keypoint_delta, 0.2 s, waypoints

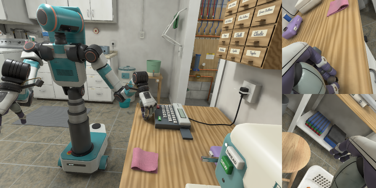R -458 313 432, 0 100 0, -6 0 -100, 93, tips 15 -10 122, 21 103 119, 4 105 123, -13 105 119, -28 101 98. L 37 387 683, 0 100 1, -45 -1 89, 12, tips 16 -32 122, 23 -59 122, 6 -60 123, -8 -30 73, -17 -31 65. Camera 402, 1 35 94, 100 -4 0

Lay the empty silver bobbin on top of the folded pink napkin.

R501500499499501500499501500 L500501500506500490495500512t500487496i499504499m500509496r500501495l501500496
